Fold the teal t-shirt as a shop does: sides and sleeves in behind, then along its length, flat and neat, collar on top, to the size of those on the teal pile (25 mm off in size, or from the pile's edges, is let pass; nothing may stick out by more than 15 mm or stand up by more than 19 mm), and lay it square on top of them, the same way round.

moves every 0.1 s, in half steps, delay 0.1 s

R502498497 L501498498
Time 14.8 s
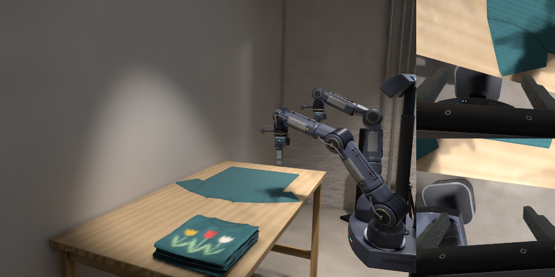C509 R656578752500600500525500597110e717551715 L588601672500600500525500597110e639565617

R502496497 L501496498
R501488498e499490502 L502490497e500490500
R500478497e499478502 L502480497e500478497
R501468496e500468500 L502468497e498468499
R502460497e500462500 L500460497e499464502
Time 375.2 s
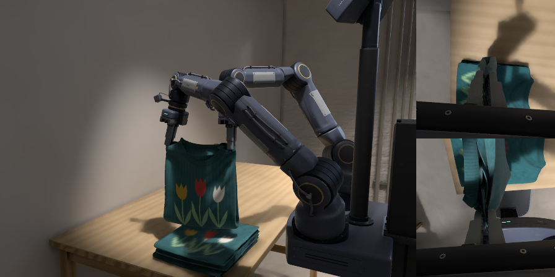C509 R520560538499599488547512587007e585499591 L464561567475597501547511588007e518513500

R492500463492500504500 L489498463492500504500
R492500463491500505500 L492500463490500502500
R490500461491500505500 L492500463490500502500
R490500461491500505500 L490500461490500502500
R490500461491500505500 L490500461491500505500
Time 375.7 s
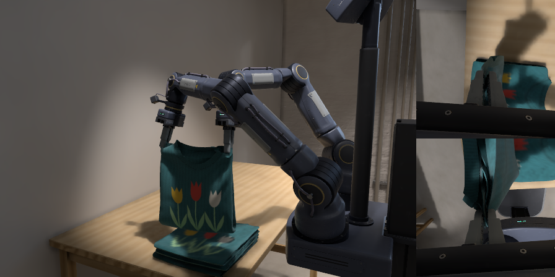C509 R517560529495598481547519586007e582500588 L461561559473596494546519587007e519512496

R490502461492500504500 L490498461491500505500
R490502461492500504500 L492498463490500502500
R492500463491500505500 L490500461490498502500e494502488
R492500463489498504500 L489498463490498502500
R492500463489498504500 L490498461491500505500
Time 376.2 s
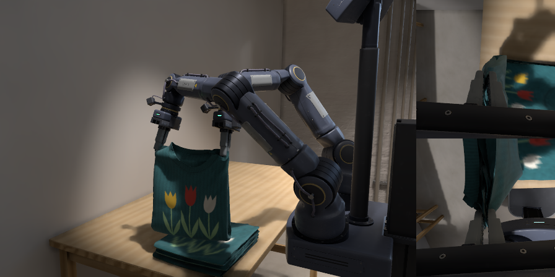C509 R514561518492596473546527585007e579501585 L457562548470594486545527585007e519511492

R490500464492500504500 L490498464491500505500
R491500467492500504500e483512492 L492498465492500504500
R491500467492500504500e484512495 L492498465492500501500
R492500468492500504500 L492498468490500502500
R493500467492500504500 L494498469492500504500
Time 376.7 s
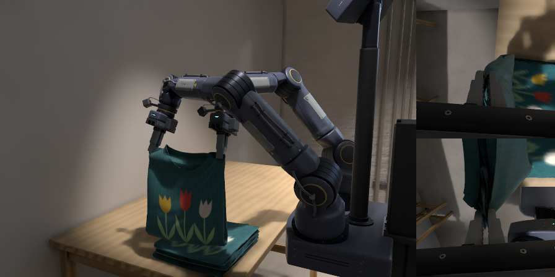C509 R511562509489594466544535583007e575504583 L454562538467592478544535582007e520510488

R494500472492500504500 L495498471492500504500
R494498475492500504500 L494498472493498502500
R496500476495500503500 L493498477493498502500
R496500476495500503500 L495498478495500503500e494506488
R496498479495500503500 L496498479495500503500e491508485
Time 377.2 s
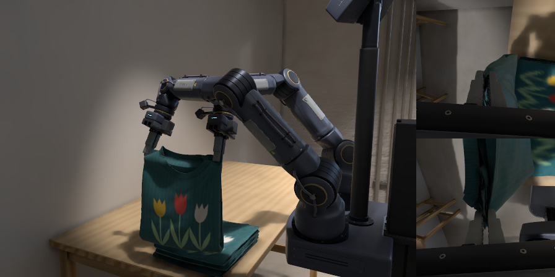C509 R508562501487591461543541581007e572505580 L451562531465590472543542580007e521509486

R497498482495500503500 L498498480496500502500e492508488
R499498489496500502500 L500498490497500500500
hold
hold
hold
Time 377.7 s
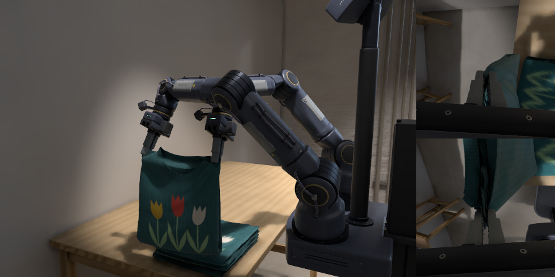C509 R507562498486590458543544579007e571506578 L450562528464589470543544579007e519510483

hold
hold
hold
hold
hold
